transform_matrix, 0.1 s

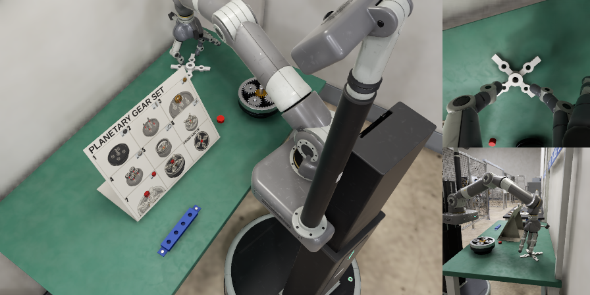R 773 -85 71, 0 0 -100, -1 -100 0, 56, tips 0 -41 176, 30 125 157, 0 38 178, -30 125 157. Base. Camera -269 623 1199, 45 -37 -82, -65 -76 -1
matrix: 1.000 -0.010 -0.003 0.773 -0.010 -1.000 -0.003 -0.085 -0.003 0.003 -1.000 0.071; gripper: 0.056; thumb: 0.000 -0.041 0.176; index: 0.030 0.125 0.157; middle: 0.000 0.038 0.178; ring: -0.030 0.125 0.157
base: 0.000 0.000 0.000

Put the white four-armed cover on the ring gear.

matrix: 1.000 -0.010 0.003 0.773 -0.010 -1.000 0.003 -0.085 0.003 -0.003 -1.000 0.063; gripper: 0.050; thumb: 0.000 -0.037 0.176; middle: 0.000 0.034 0.178
